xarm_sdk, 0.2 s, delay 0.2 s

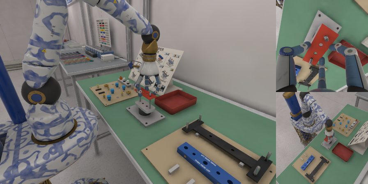R 462 -68 975, -2 1 -100, 100 2 -2, 51, tips 0 -43 147, 25 15 146, -25 15 145. Base. Camera 92 -544 1269, 49 75 -44, 83 -56 -1
arm.set_servo_cartesian([462.2, -67.7, 975.2, -178.6, -0.7, 91.1])
arm.set_gripper_position(308)
arm.move_thumb(0.0, -42.5, 146.6)
arm.move_index(25.3, 15.2, 145.8)
arm.move_middle(-25.3, 14.5, 145.4)
base.move(0.0, 0.0, 0.0)

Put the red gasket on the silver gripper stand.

arm.set_servo_cartesian([462.2, -67.5, 965.5, -178.6, -0.7, 91.1])
arm.set_gripper_position(216)
arm.move_thumb(0.0, -32.7, 144.8)
arm.move_index(22.2, 7.7, 143.8)
arm.move_middle(-24.8, 9.4, 144.4)
base.move(0.1, 0.0, 0.0)
